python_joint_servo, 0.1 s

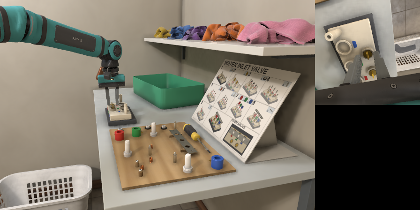R joints -23 15 90 0 75 -47, 740 293 85, 0 0 -100, -94 33 0, 26. Camera 323 -680 376, 54 80 -28, 83 -56 -1
arm.servo_j([-0.408, 0.254, 1.565, -0.006, 1.316, -0.821])
arm.gripper.move(0.026)

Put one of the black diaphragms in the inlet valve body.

arm.servo_j([-0.372, 0.216, 1.571, -0.006, 1.351, -0.705])
